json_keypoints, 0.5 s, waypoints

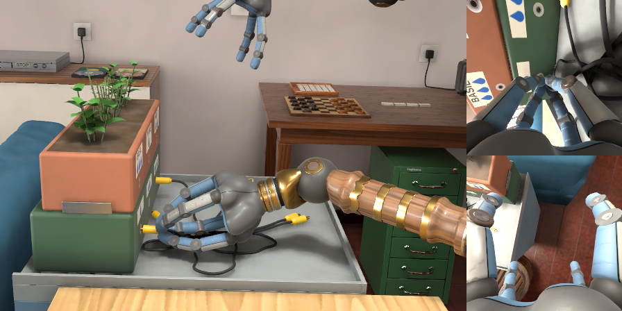R 745 -268 311, 44 21 -87, -33 -87 -37, 195, tips 0 -110 179, 109 0 179, 0 109 179, -109 0 179. L 748 299 51, 93 14 -34, -13 -74 -66, 2, tips 0 14 181, 9 1 179, -3 -8 179, -15 2 180. Camera 497 1307 510, 13 -95 -30, -99 -14 3
{"right": {"points": [691.9, -293.1, 415.3, 780.9, -175.2, 350.8, 708.9, -361.6, 270.4], "thumb": [0.0, -109.6, 178.9], "index": [109.4, 0.0, 179.0], "middle": [0.0, 109.4, 179.0], "ring": [-109.4, 0.0, 179.0]}, "left": {"points": [636.3, 282.1, 92.4, 746.4, 290.9, 44.0, 749.2, 307.6, 58.8], "thumb": [0.0, 13.6, 181.3], "index": [9.4, 0.9, 179.3], "middle": [-2.6, -8.5, 178.5], "ring": [-14.7, 2.2, 180.1]}}

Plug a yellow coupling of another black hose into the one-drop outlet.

{"right": {"points": [693.7, -293.1, 414.4, 782.8, -175.3, 349.7, 710.5, -361.6, 269.5]}, "left": {"points": [654.0, 287.1, 88.1, 764.3, 296.7, 40.6, 766.8, 311.5, 53.8], "thumb": [0.0, 4.0, 176.3], "index": [0.1, 0.3, 174.6], "middle": [-0.2, -0.5, 175.2], "ring": [-3.2, -0.4, 174.9]}}
